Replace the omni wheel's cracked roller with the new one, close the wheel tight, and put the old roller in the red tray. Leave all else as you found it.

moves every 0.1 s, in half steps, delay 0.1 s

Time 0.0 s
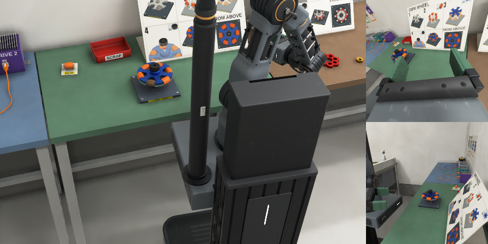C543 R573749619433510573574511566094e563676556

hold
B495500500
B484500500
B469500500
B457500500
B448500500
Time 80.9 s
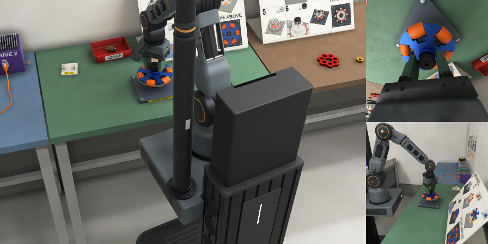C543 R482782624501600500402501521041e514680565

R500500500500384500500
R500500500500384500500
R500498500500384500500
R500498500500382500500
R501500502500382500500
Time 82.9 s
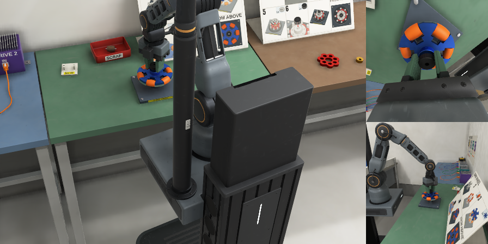C543 R482782624501600500579499439032e514680565

R500500500500588500500
R500500500500608500500
R500500500500614500500
R500500500500614500500
R500500500500616500500
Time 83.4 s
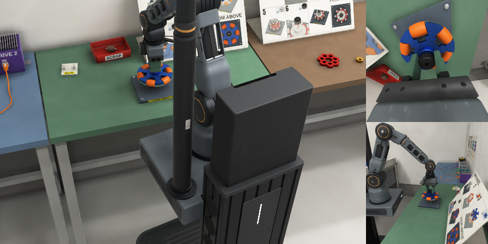C543 R482782624501600499493499400032e514680565

R500500500502616499500
R500500500502616499500
R500500500502616499500
R500500500502616499500
R500500500502614499500
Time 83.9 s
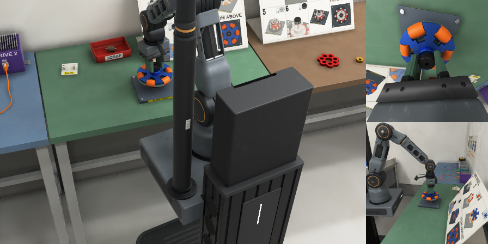C543 R482782624501600499407500462032e514680566

R500500500502616499500
R500500500502618499500
R500500500502616499500
R500500500500614500500
R500500500499616498500
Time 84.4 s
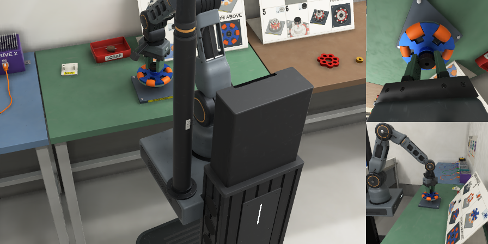C543 R482782624500600500425501566032e514680565

R500500500499616498500
R500500500500618500500
R500500500500618500500
R500500500500616500500
R500500500500614500500
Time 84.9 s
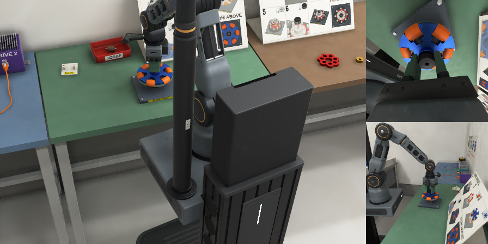C543 R482782624501600500526500597032e514680565

R500500500500598500500
R500500500500574500500
R500500500500540500500
R500500500500514500500
hold
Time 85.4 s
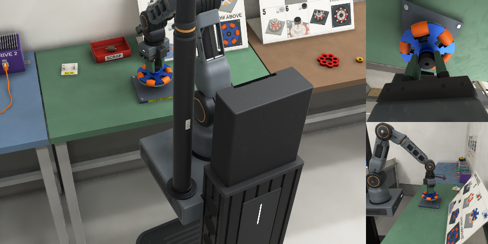C543 R482782624501600500574500567032e514680565

hold
R500500500500500500510
R500500500500500500509
hold
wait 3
R500500500500484500500
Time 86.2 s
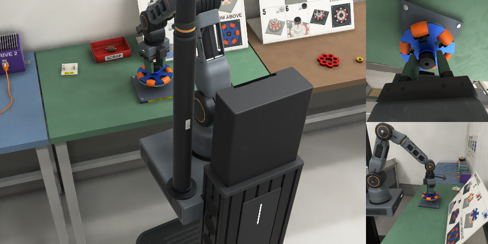C543 R482782624501600500574500567041e514680565

R500500500500454500500
R500500500500426500500
R500500500500402500500
R500500500500388500500
R500500500500382500500
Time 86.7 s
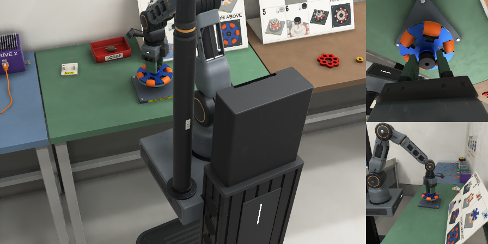C543 R482782624501600500519500598041e514680565

R500500500500384500500
R500500500499384498500
R500500500499384498500
R500500500498384501500
R500500500498384501500
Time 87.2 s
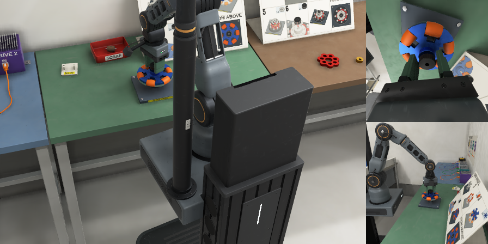C543 R482782624501600499420501560041e514680565

R500500500500384500500
R500500500500384500500
R500500500500384500500
R501500502500384500500
R500500500500384500500
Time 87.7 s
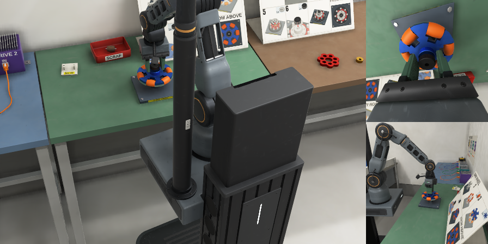C543 R482782624501600500411501455041e514680565

R500500500498386501500
R500500500498384501500
R500500500500384500500
R500498500500384500500
R500498500500386500500
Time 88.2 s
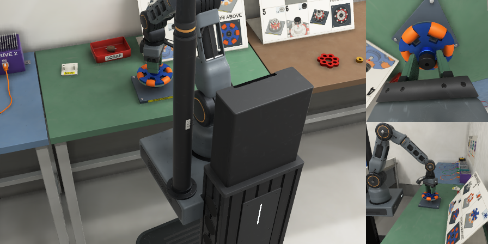C543 R482782624501600499501499400041e514680565

R500500500500386500500
R500500500500394500500
R500500500500414500500
R500500500500440500460
R500500500500474500500
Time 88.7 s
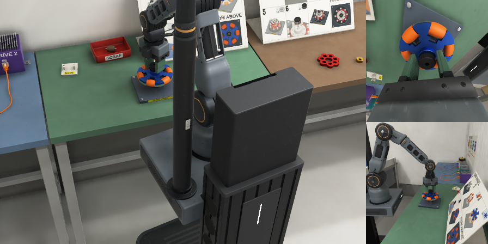C543 R482782624501600499582499442041e514680565

hold
hold
hold
hold
R500500500500516500500
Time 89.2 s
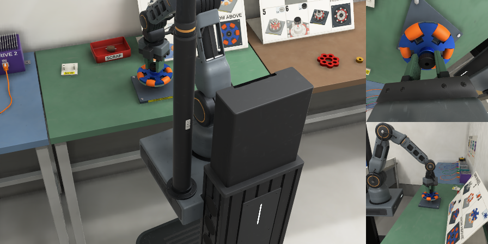C543 R482782624501600499585499448033e514680565

R500500500500544500500
R500500500500576500500
R500500500500598500500
R500500500500610500500
R500500500500616500500
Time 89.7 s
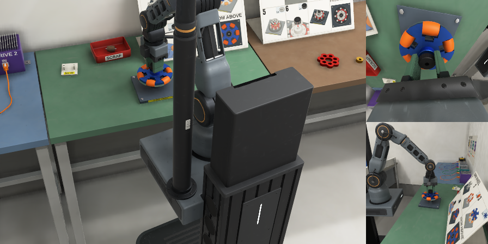C543 R482782624501600499537499407033e514680565

R500500500500616500500
R500500500502618499500
R500500500502618499500
R500500500502614499500
R500500500502614499500
